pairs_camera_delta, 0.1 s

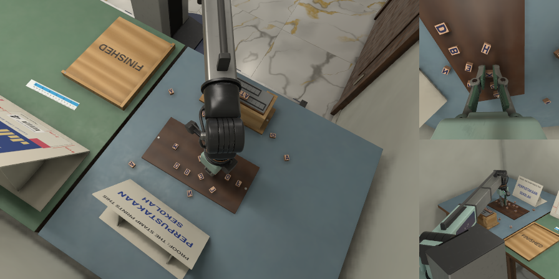R 12 77 746, -7 37 93, 69 -65 32, 15. Camera 743, 7 -37 -92

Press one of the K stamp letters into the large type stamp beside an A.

position x=+3 y=-8 z=-13 rotation rx=-0.1 ry=+0.7 rz=+1.9 grip=-15
